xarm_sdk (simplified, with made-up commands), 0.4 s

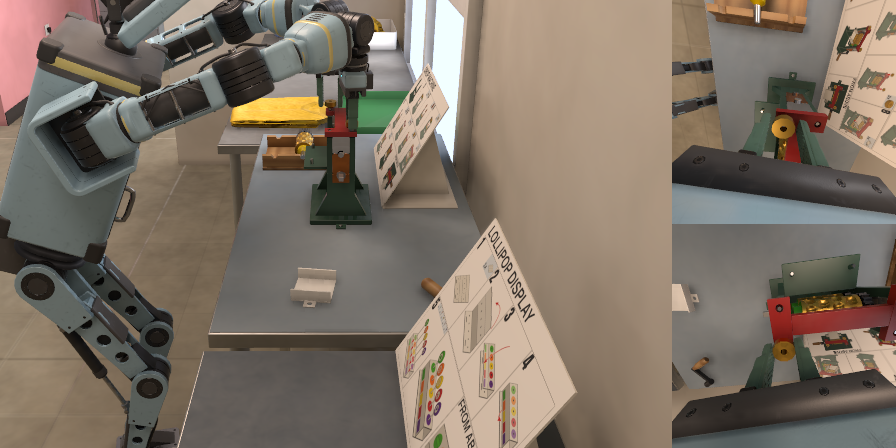R 604 -136 250, 0 0 -100, 5 100 0, 28. L 581 27 249, 0 0 -100, 96 -28 0, 37. Base. Camera 315 -1651 762, 15 88 -45, 99 -16 0
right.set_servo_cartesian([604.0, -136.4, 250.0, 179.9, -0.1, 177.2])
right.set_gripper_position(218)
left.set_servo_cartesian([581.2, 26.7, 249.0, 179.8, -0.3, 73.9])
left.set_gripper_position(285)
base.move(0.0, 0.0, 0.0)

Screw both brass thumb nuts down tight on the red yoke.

right.set_servo_cartesian([604.9, -136.6, 249.0, 179.8, -0.1, 122.6])
right.set_gripper_position(144)
left.set_servo_cartesian([581.5, 26.1, 249.3, 179.9, 0.1, 128.7])
